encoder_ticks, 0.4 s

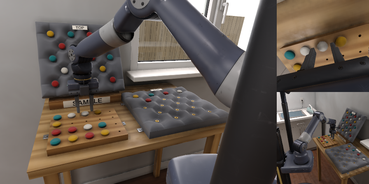R joints -52 60 54 0 65 31, 425 472 29, 0 1 -100, 36 -93 -1, 41. Torso joints 542. Base. Camera -195 273 359, 93 -2 -37, -1 -100 5
1455,2732,2667,2052,2789,2396,41,542,0,0,2048

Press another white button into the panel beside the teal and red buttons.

1455,2746,2670,2052,2772,2396,41,542,0,0,2048
